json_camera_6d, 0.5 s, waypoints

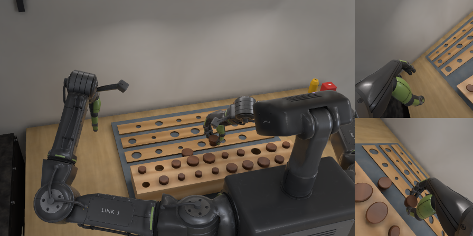R 130 70 1432, -5 77 63, -57 -54 62, 30, tips 15 23 124, 24 68 125, 6 68 125, -10 40 60, -21 40 54. L -249 -1 1217, -4 77 64, 18 63 -75, 71, tips 15 -4 124, 23 -89 125, 6 -90 125, -10 -40 66, -22 -39 59. Base. Camera 1035, 3 -79 -61
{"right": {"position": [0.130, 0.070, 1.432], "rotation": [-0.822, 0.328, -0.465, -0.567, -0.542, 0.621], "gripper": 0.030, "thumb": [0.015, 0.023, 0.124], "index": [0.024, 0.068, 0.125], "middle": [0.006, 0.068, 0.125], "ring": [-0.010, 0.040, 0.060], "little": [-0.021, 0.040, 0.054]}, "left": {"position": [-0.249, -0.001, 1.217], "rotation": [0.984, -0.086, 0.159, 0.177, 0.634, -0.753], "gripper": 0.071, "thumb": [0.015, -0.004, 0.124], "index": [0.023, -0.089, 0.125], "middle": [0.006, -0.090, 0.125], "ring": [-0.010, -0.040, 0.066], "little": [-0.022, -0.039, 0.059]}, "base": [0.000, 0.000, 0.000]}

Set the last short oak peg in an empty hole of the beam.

{"right": {"position": [0.032, 0.090, 1.361], "rotation": [-0.733, 0.402, -0.549, -0.679, -0.485, 0.551], "gripper": 0.015, "thumb": [0.016, 0.040, 0.120], "index": [0.023, 0.060, 0.123], "middle": [0.006, 0.060, 0.123], "ring": [-0.010, 0.042, 0.056], "little": [-0.022, 0.042, 0.051]}, "left": {"position": [-0.249, -0.001, 1.218], "rotation": [0.985, -0.081, 0.152, 0.169, 0.635, -0.754], "gripper": 0.071, "thumb": [0.015, -0.003, 0.124], "index": [0.023, -0.090, 0.125], "middle": [0.006, -0.090, 0.125], "ring": [-0.010, -0.040, 0.066], "little": [-0.022, -0.039, 0.059]}, "base": [-0.001, 0.000, 0.000]}
